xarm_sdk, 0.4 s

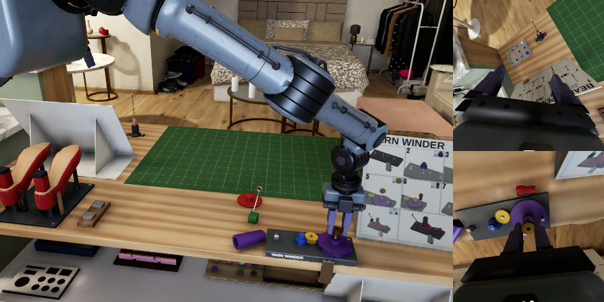R 380 -608 78, 0 0 -100, 28 -96 0, 26. L 532 335 411, 51 24 -83, -34 -83 -45, 94. Base. Camera -446 -650 661, 83 36 -43, 41 -91 2
right.set_servo_cartesian([379.7, -608.4, 78.3, 179.8, 0.3, 16.0])
right.set_gripper_position(234)
left.set_servo_cartesian([532.4, 335.4, 410.7, -151.5, -20.2, -32.8])
left.set_gripper_position(850)
base.move(0.0, 0.0, 0.0)

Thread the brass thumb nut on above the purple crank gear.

right.set_servo_cartesian([379.3, -608.6, 71.6, 179.7, 0.2, 16.0])
right.set_gripper_position(0)
left.set_servo_cartesian([532.4, 335.5, 410.7, -151.5, -20.1, -32.9])
